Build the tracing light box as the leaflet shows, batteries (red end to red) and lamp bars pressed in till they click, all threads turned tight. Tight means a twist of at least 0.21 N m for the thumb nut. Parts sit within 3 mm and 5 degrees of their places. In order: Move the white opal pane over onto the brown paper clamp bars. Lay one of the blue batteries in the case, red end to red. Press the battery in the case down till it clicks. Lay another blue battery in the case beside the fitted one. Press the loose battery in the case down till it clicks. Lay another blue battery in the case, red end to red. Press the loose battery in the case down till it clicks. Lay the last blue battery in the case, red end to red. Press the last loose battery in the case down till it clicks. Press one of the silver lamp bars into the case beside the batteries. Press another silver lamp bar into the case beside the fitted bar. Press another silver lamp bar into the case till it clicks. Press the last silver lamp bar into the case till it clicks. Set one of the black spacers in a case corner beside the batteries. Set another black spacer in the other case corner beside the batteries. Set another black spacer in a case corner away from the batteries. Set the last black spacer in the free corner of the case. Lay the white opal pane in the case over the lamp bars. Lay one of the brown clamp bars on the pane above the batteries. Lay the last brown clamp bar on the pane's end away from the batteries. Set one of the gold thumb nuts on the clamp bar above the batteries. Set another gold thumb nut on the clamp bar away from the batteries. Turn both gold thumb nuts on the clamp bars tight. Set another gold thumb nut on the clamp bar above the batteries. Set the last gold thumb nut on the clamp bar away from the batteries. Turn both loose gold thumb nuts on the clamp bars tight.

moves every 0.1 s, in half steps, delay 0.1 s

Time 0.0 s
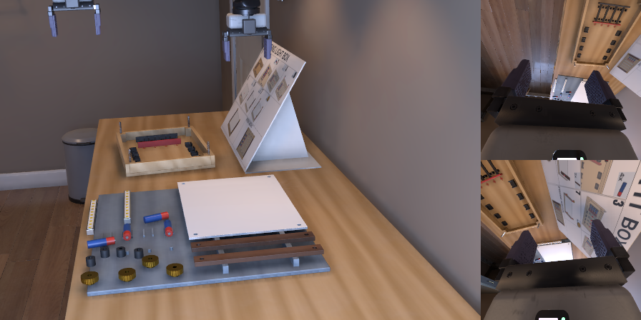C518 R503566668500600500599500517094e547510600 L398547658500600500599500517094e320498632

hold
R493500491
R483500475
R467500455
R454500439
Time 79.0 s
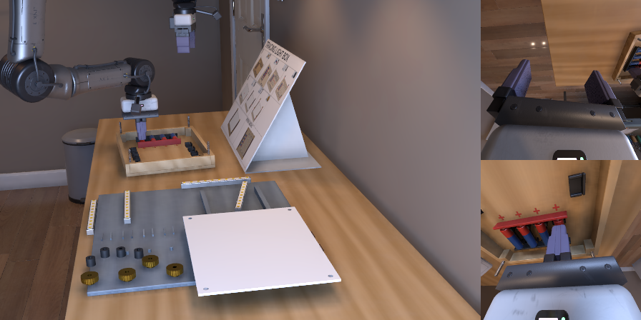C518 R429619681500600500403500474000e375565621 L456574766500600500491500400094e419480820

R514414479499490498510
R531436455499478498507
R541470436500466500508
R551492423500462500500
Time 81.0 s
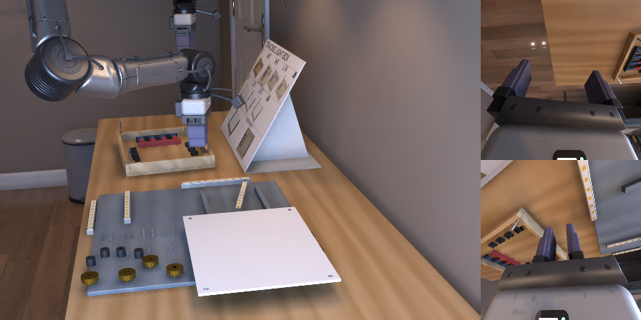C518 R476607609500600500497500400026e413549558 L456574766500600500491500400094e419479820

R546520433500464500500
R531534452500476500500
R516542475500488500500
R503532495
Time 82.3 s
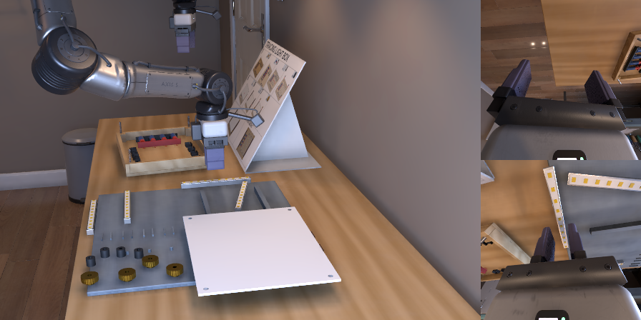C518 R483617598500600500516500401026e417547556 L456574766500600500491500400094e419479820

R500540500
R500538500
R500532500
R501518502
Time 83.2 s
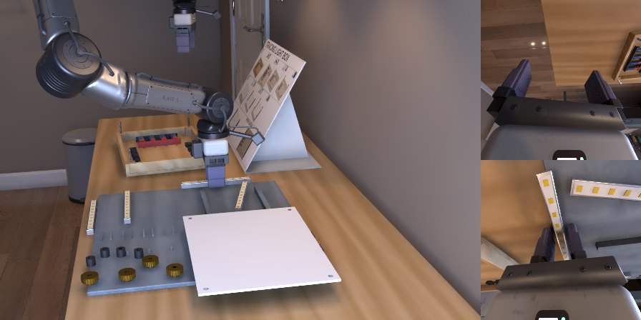C518 R483626599500600500516500401026e417550560 L456574766500600500491500400094e419479820

hold
hold
hold
hold
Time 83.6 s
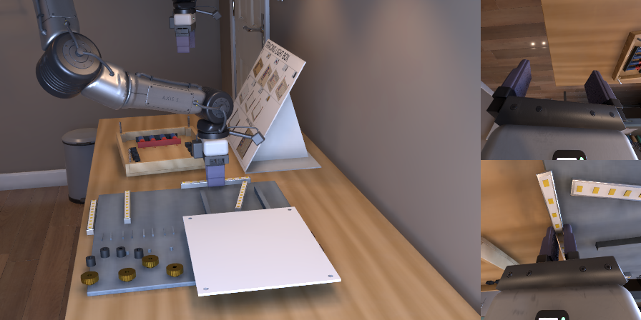C518 R483626599500600500516500401013e417550560 L456574766500600500491500400094e419479820

hold
R500478500
R500450500
R498422504
R491410517
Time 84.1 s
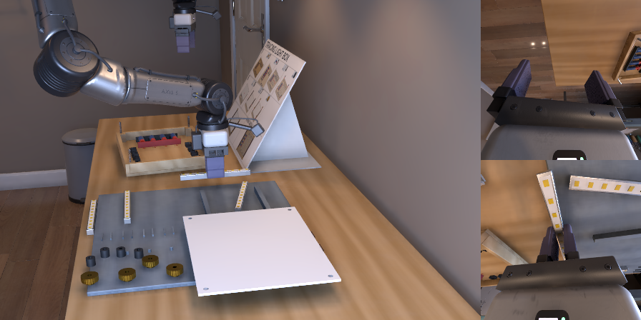C518 R483616599501600500516500401013e417547556 L456574766500600500491500400094e419479820

R472430548500498500500
R456464579501496502500e497512515
R443490599501496502500e496526534
R445498601500496500500
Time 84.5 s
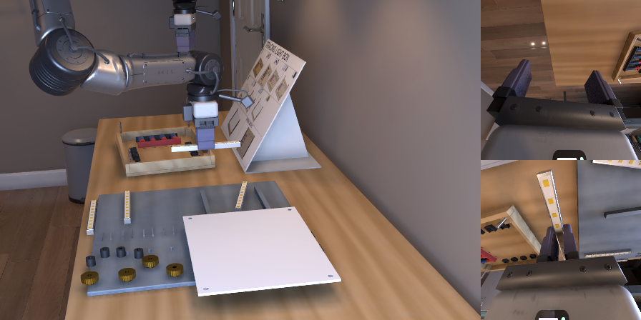C518 R475606613500600500518500402013e415549558 L456574766500600500491500400094e419480820

R443500599
R443500599501496502500
R445500601
R445500601500496500500
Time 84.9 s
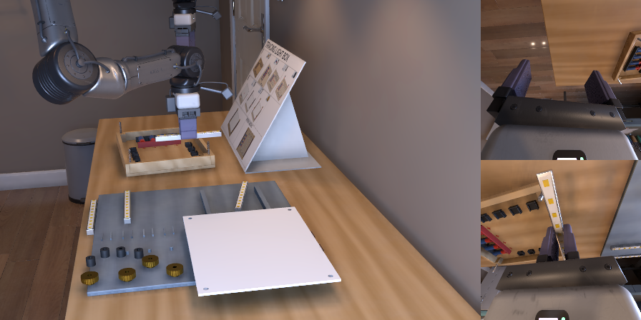C518 R463606634500600501521501402013e413556569 L456574766500600500491500400094e419480820

R443500599500496500500
R443500599500496500500
R445500598501496502500
R447504596e493522572
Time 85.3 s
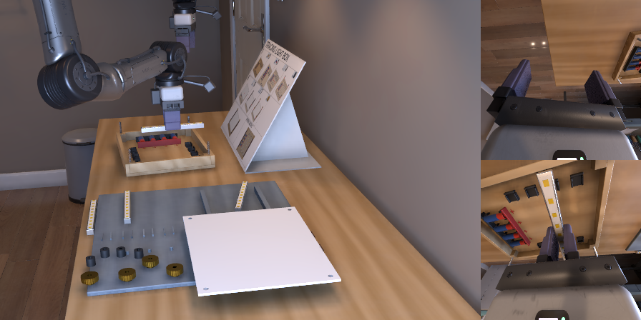C518 R451606656500600501524501403013e411563585 L456574766500600500491500400094e419480820

R454524580500498500500
R464544564
R479554537500498500500
R491550515
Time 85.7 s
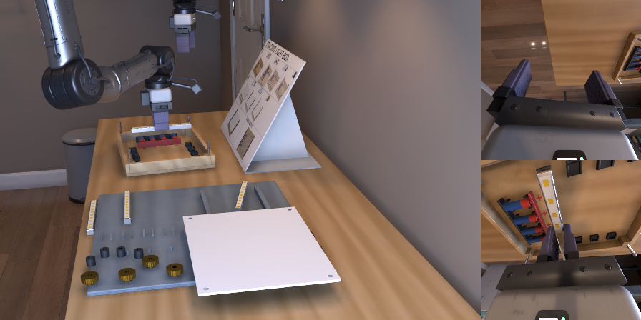C518 R444614670500600500525500403013e409566596 L456574766500600500491500400094e419480820

R498532501
R499510498
hold
hold
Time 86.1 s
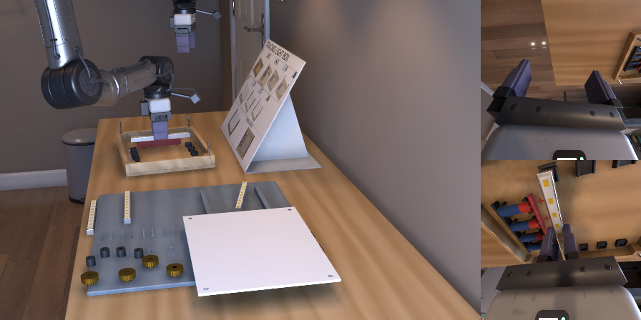C518 R444618670500600500525500403013e408566596 L456574766500600500491500400094e419480820

hold
R500500500
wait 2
R500512500
R498524501
R498526501
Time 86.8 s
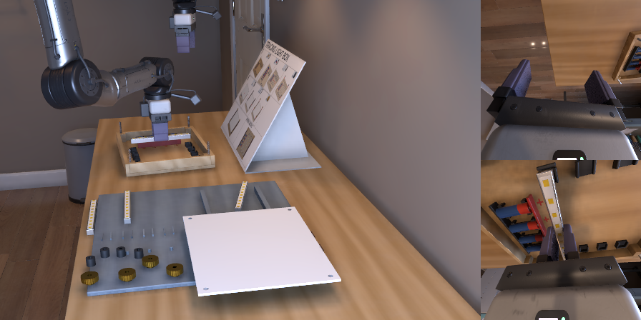C518 R444621670500600500525500403013e408566597 L456574766500600500491500400094e419480820

R500518500
R502510499
hold
hold
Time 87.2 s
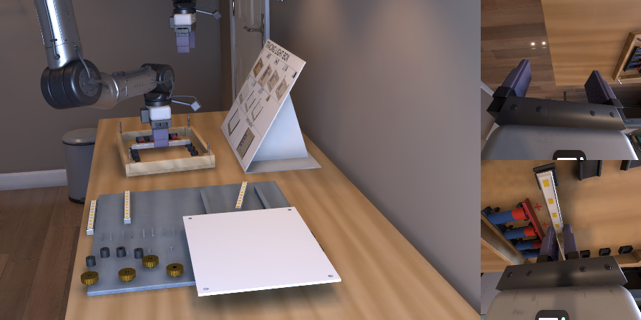C518 R444623670500600500525500403013e408566597 L456574766500600500491500400094e419480820

hold
R500506500
R500512500
R500514500
R500518500
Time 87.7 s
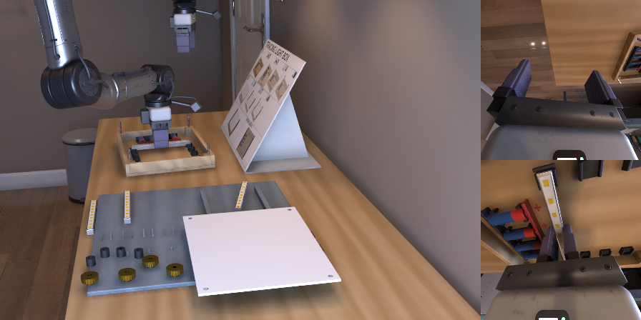C518 R444624670500600500525500403013e408566597 L456574766500600500491500400094e419479820

hold
hold
R500506500
R500498500
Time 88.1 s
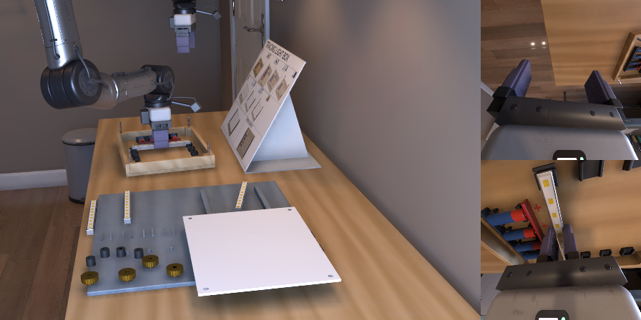C518 R444624670500600500525500403013e408566597 L456574766500600500491500400094e419480820

R500496500
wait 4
R500496500500500500512
hold
hold
hold
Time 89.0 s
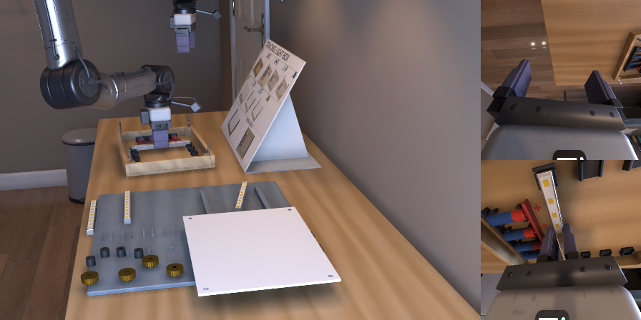C518 R443624670500600500525500403013e407566597 L456574766500600500491500400094e419480820

hold
hold
hold
hold
hold
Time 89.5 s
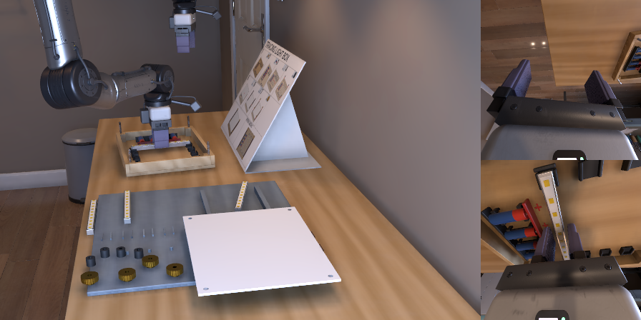C518 R444624670500600500525500403025e408566597 L456574766500600500491500400094e419480820

R500478500
R502454499
R505428491500496500500e515494483
R514418476500492500500e525490470
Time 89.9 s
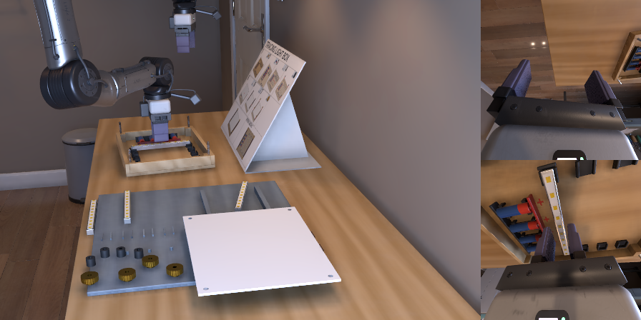C518 R444617670500600500525500403025e408566596 L456574766500600500491500400094e419480820

R532440447500482500500
R547472421498470501500
R555492405498464501500
R556498404500464500500
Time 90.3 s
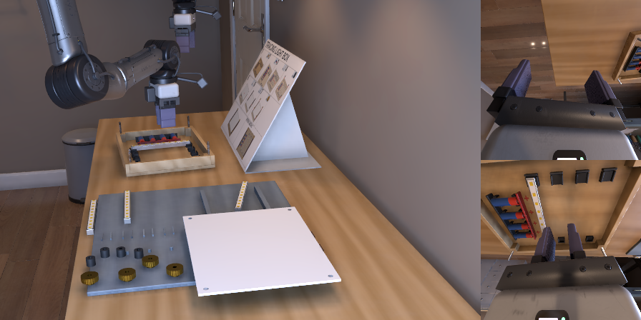C518 R451606657500600500541500409025e414563586 L456574766500600500491500400094e419479820

R556500404500464500500
R558500405500466500500
R558500405500466500500
R556500404500464500500
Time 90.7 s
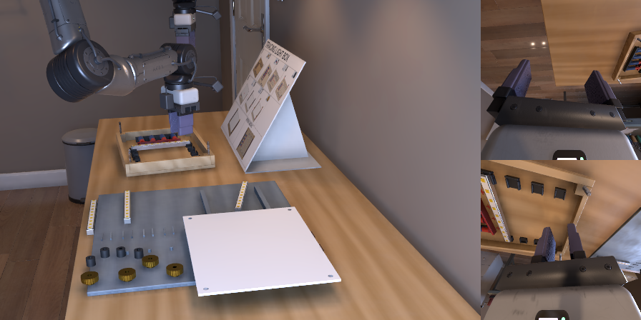C518 R464606634500600500565500424025e421552565 L456574766500600500491500400094e419479820

R556500404500464500500
R556500404500464500500
R555500405500464500500
R555500405499466498500
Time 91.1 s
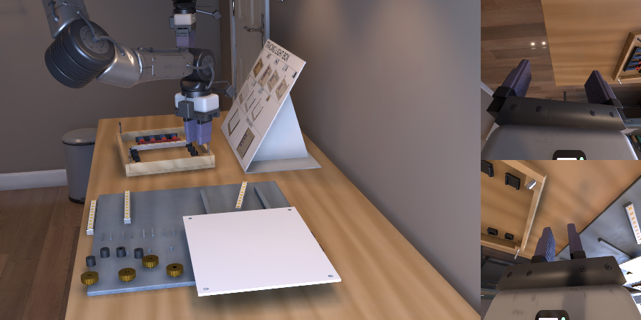C518 R474606616500600500581500442025e424544555 L456574766500600500491500400094e419479820

R556500407499466498500
R556500407500464500500
R556500407500464500500
R555502405500464500500
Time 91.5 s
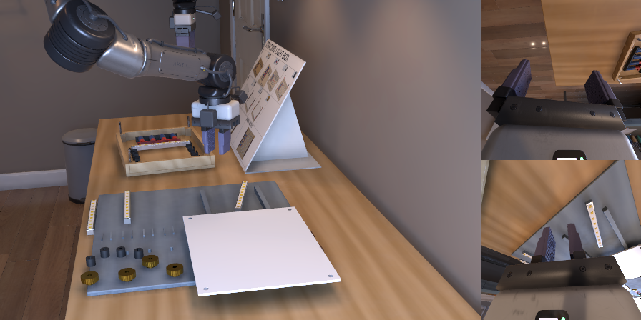C518 R488606594500600500595500467025e428532545 L456574766500600500491500400094e419479820

R553510409500466500500
R549522417500468500500
R532534444500478500500
R514542473499490498500
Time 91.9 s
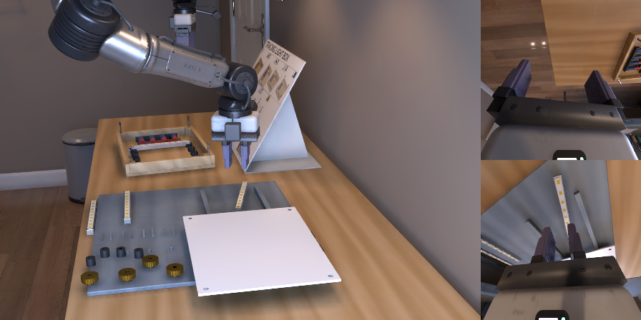C518 R497611577500600501599500488025e431529544 L456574766500600500491500400094e419479820

R503530495
hold
R500500500500500500500
hold
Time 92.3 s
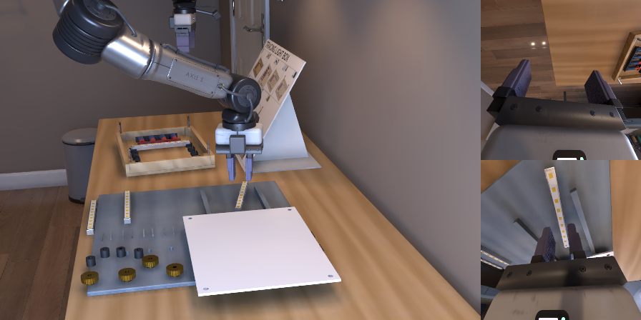C518 R498614576500600500599500490025e432530545 L456574766500600500491500400094e419479820

hold
hold
hold
R500512500
R500526500
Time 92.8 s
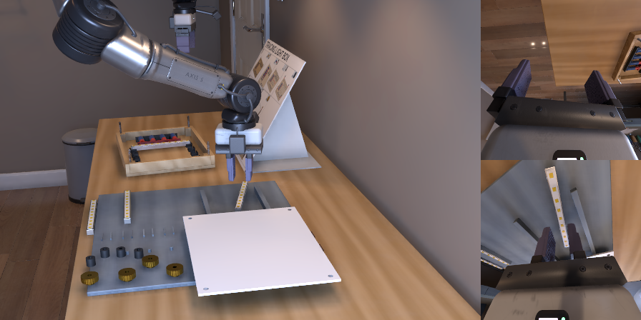C518 R498615576500600500599500490025e432530545 L456574766500600500491500400094e419479820

R501538502
R501540502
R501538502
R500530500
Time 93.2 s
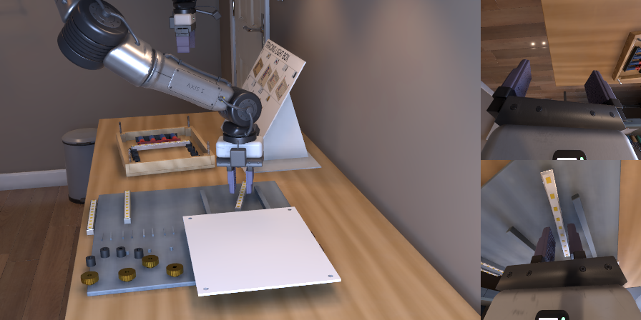C518 R498623576500600501599500489025e433535550 L456574766500600500491500400094e419479820

R500518500
hold
hold
R500500500500498500475
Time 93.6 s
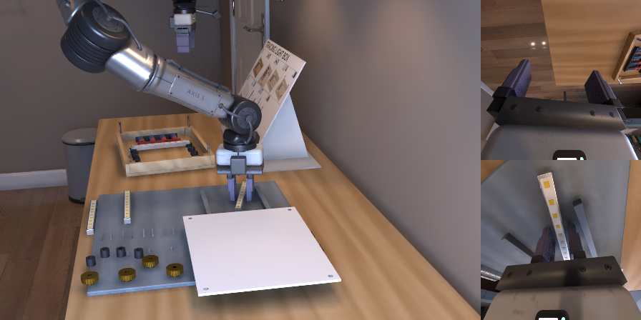C518 R498626576500600500599500490025e433536551 L456574766500600500491500400094e419479820

hold
hold
hold
hold
